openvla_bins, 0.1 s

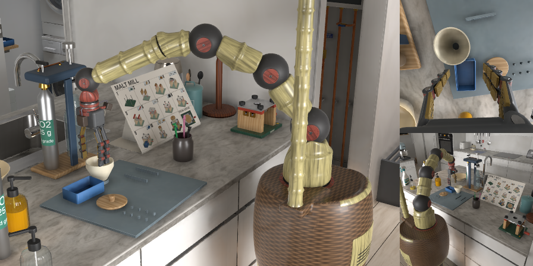R -368 83 2127, 1 93 37, 79 22 -57, 84. Base. Camera 990, 0 -93 -36

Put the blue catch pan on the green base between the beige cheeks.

126 140 132 128 128 128 173 128 128 128
